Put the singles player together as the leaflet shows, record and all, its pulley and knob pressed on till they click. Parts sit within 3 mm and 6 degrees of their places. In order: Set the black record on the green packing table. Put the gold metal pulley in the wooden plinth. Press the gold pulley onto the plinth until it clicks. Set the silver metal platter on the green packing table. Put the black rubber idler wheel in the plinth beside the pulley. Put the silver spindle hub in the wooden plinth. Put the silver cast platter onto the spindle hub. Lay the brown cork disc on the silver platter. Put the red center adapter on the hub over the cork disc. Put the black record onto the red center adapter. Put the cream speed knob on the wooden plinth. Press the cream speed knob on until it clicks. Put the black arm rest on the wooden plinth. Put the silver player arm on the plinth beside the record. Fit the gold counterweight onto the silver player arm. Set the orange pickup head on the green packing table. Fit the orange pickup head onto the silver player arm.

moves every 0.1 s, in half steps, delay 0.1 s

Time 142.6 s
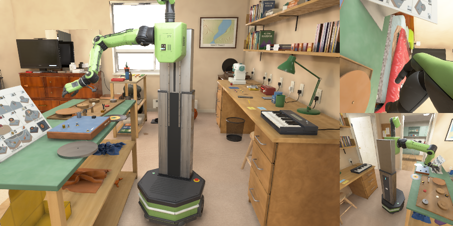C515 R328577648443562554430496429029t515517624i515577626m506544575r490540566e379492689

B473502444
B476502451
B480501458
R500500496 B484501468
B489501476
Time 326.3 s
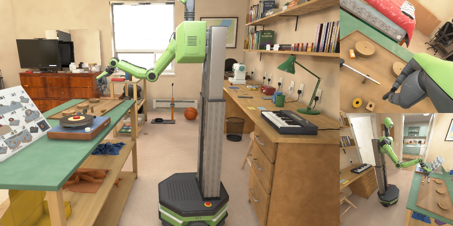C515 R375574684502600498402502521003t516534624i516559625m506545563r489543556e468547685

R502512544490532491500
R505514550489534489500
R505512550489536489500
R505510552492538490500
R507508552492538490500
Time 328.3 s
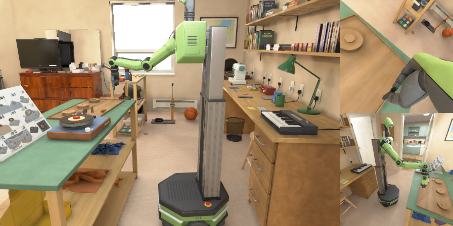C515 R385579733499595468500532595003t516534624i516559625m506545563r489543556e459529708

R528494547502538496500
R528494545502538496500
R530494547502540496500
R530492545504540496500
R534492542504540494500
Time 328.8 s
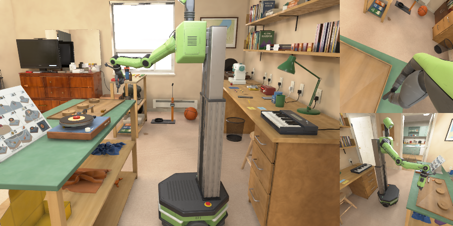C515 R392578746492595470535531588003t516534624i516559625m506545563r489543556e458524713

R534492542504538494500
R536492540504538494500
R536492540506540494500
R538490538506540494500
R540490538506540494500
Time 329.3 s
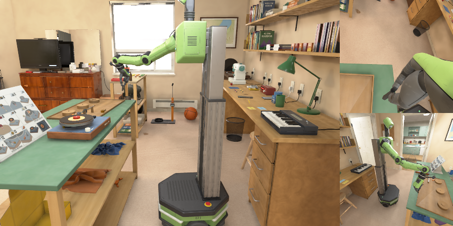C515 R400576757486596477565526571003t516534624i516559625m506545563r489543556e458519718

R540490534506538494500
R540490534506538494500
R542488532506538494500
R544488530506538492500
R543488528508538492500
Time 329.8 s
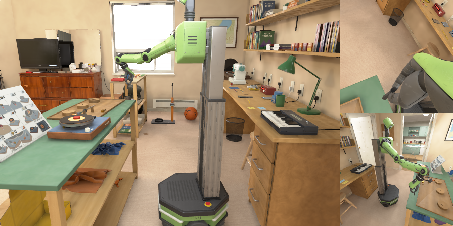C515 R411574767485598487587519545003t516534624i516559625m506545563r489543556e458514723

R543488526508538492500t503512497i501490497
R541490524506536492500
R537490520506530494500
R531490514506524494500t501511496i501489496
R525492511504520494500
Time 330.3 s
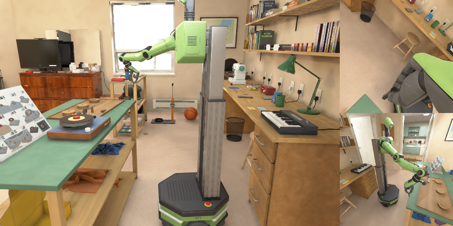C515 R421571774489599497598512516003t517535625i516560626m506545563r489543556e459509727

R518496507502514496500
R512496505502510498500
hold
R502498500t499511497
hold
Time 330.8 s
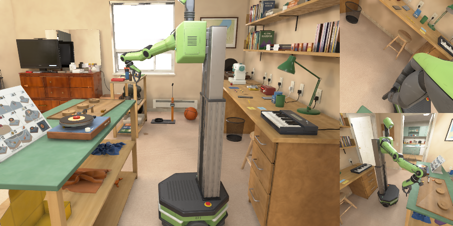C515 R426570776491600500600509504003t517535624i516560625m506545563r489543556e460507728

hold
hold
B500500494
B500500483
B500500470
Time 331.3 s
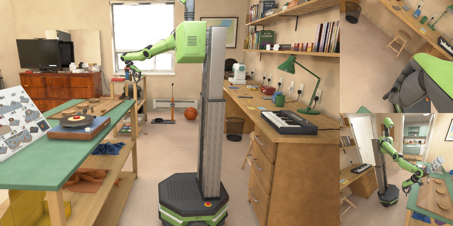C515 R426570777491600500600509504003t516535624i516560625m506545563r489543556e460507729

R504500502 B500500458
R504500504 B500500447
B500500437
B500500430
R502498500 B500500424
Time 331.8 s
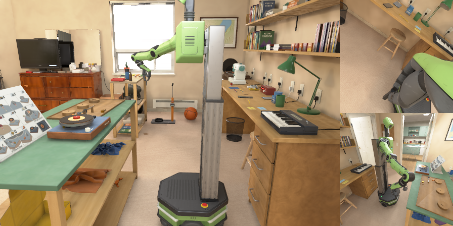C515 R450570793492600502599508488003t516535624i516560625m506545563r489543556e476507741

B500500421
R502500500 B500500419
B500500420
B500500422
B500500426
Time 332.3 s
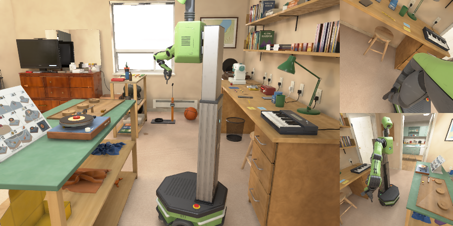C515 R499570813492600504592509461003t516535624i516560625m506545563r489543556e509507755

B500500432
B500500440
R498498498 B500500449
R496498498 B500500460
B500500472
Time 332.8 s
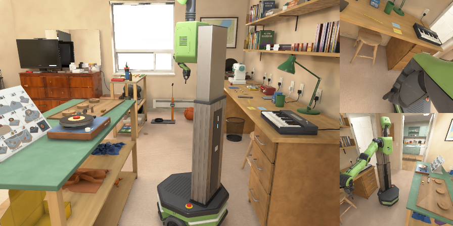C515 R542570818493600506580509441003t516535624i516560625m506545563r489543556e538507759

R496500498 B500500485
R494500498 B495500495
B483500500
B467500501
B456500500
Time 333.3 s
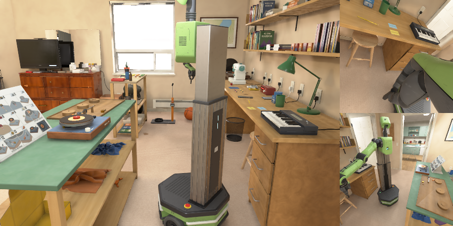C515 R552570817494600506577508436003t516535624i516560625m506545563r489543556e546507758

B454500499
Rt499511496 B462500499
B477500499
B492500501
B500500506
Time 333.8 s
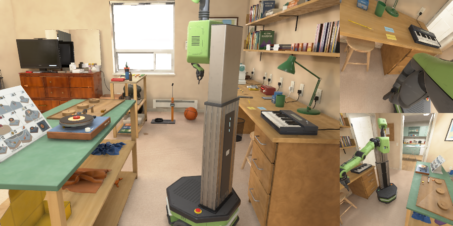C515 R570569803493600506576509436003t515535624i516560625m506545563r489543556e562507746

B501500513
B500500520
B500500526
R500498498t502511497 B500500532
B500500538
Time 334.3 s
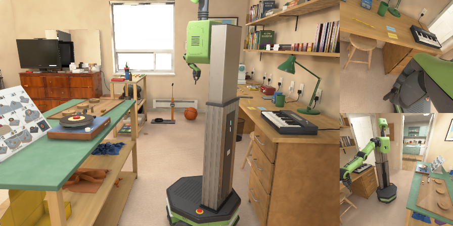C515 R560570804493600506580509440003t514535624i516560625m506545563r489543556e556507746

B500500544
R498498498 B500500550
B500500555
B500500559
R498500498 B500500564
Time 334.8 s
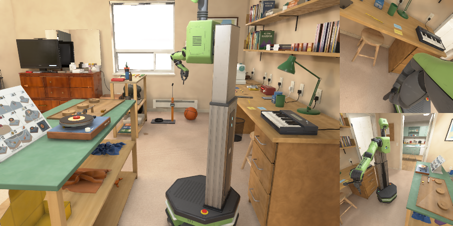C515 R529570802493600505588509454003t514535624i516560625m506545563r489543556e535507743

B500500569
B500500573
B500500577
B500500580
B500500583
